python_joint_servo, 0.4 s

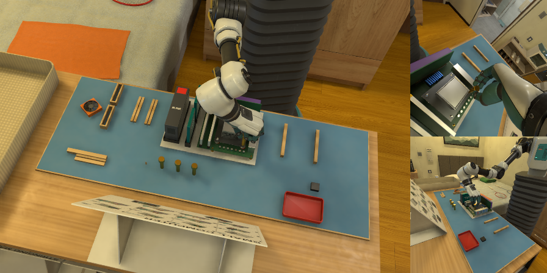R joints 44 13 60 47 -102 -81, 556 -244 99, -1 0 -100, 11 99 -1, 10, tips 14 35 124, 24 59 125, 6 60 125, -10 40 64, -21 39 58. Torso joints 454. Base. Camera 1211 -505 1113, -54 12 -83, 15 99 5
arm.servo_j([0.772, 0.228, 1.041, 0.823, -1.780, -1.420])
arm.gripper.move(0.010)
arm.move_thumb(0.014, 0.035, 0.124)
arm.move_index(0.024, 0.059, 0.125)
arm.move_middle(0.006, 0.060, 0.125)
arm.move_ring(-0.010, 0.040, 0.064)
arm.move_little(-0.021, 0.039, 0.058)
torso.move(0.454)
base.move(0.000, 0.000, 0.000)

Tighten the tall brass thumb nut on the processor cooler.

arm.servo_j([0.472, 0.208, 1.515, 0.590, -1.471, -0.613])
arm.gripper.move(0.000)
arm.move_thumb(0.017, 0.049, 0.119)
arm.move_index(0.022, 0.051, 0.123)
arm.move_middle(0.006, 0.052, 0.122)
arm.move_ring(-0.010, 0.040, 0.060)
arm.move_little(-0.020, 0.039, 0.054)
